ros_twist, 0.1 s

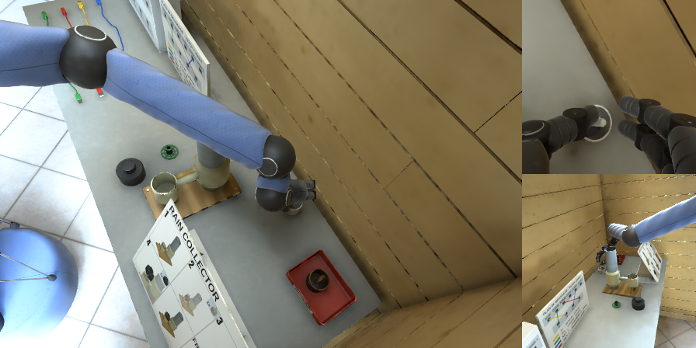R 659 -977 118, 59 -15 -80, 32 -86 39, 22, tips 0 -23 177, 15 21 178, -15 22 178. Base. Camera 178 -982 971, 49 12 -87, 43 -89 12

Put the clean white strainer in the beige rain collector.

twist: {linear: {x: 0.002, y: -0.018, z: -0.086}, angular: {x: 0.00, y: 0.00, z: 0.00}}
gripper: {position: 0.022}
thumb: {thumb_x: 0.000, thumb_y: 0.000, thumb_z: 0.000}
index: {index_x: 0.000, index_y: 0.000, index_z: 0.000}
middle: {middle_x: 0.000, middle_y: 0.000, middle_z: 0.000}
cmd_vel: {linear: {x: 0.000, y: 0.000}, angular: {z: 0.00}}
